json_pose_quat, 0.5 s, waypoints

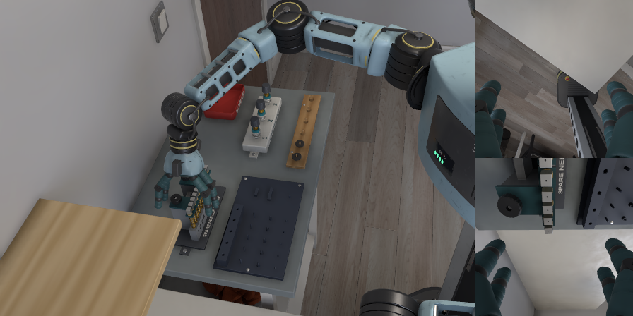R 577 -302 152, 23 32 -92, -82 57 0, 109, tips 18 -61 131, 19 65 131, -19 60 131, -19 -61 131. L 443 260 285, 0 0 -100, 0 -100 0, 112, tips 19 66 131, 19 -66 131, -19 -66 131, -19 66 131. Base. Camera 628 460 1072, -16 -66 -73, -93 35 -11
{"right": {"position": [0.577, -0.302, 0.152], "rotation": [0.180, -0.451, 0.869, 0.093], "gripper": 0.109, "thumb": [0.018, -0.061, 0.131], "index": [0.019, 0.065, 0.131], "middle": [-0.019, 0.060, 0.131], "ring": [-0.019, -0.061, 0.131]}, "left": {"position": [0.443, 0.260, 0.285], "rotation": [0.000, 1.000, 0.001, -0.001], "gripper": 0.112, "thumb": [0.019, 0.066, 0.131], "index": [0.019, -0.066, 0.131], "middle": [-0.019, -0.066, 0.131], "ring": [-0.019, 0.066, 0.131]}, "base": [0.000, 0.000, 0.000]}

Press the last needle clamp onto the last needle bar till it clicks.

{"right": {"position": [0.507, -0.283, 0.182], "rotation": [0.003, -0.463, 0.886, 0.001], "gripper": 0.110, "thumb": [0.019, -0.063, 0.131], "index": [0.019, 0.063, 0.131], "middle": [-0.019, 0.063, 0.131], "ring": [-0.019, -0.063, 0.131]}, "left": {"rotation": [0.000, 1.000, 0.001, 0.000]}}
